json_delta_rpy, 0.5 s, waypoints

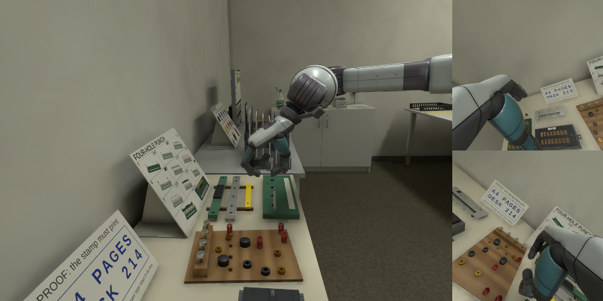R 708 -204 195, 1 -1 -100, 100 -4 1, 13, tips 24 35 133, 26 82 135, 8 55 93. L 725 149 589, 0 0 -100, -99 -12 0, 119, tips 22 14 152, 30 -130 154, 6 -130 154. Camera 868 541 479, -7 -96 -26, -100 8 -4

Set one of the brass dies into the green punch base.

{"right": {"position": {"x": 0.1, "y": 0.0, "z": -9.7}, "rotation": {"roll": 0.0, "pitch": -0.2, "yaw": 0.0}, "thumb": {"thumb_x": -0.3, "thumb_y": -0.6, "thumb_z": -0.3}, "index": {"index_x": -0.3, "index_y": -0.8, "index_z": 0.3}, "middle": {"middle_x": 0.0, "middle_y": 0.2, "middle_z": 0.3}}, "left": {"position": {"x": -0.4, "y": 0.1, "z": 0.6}}}
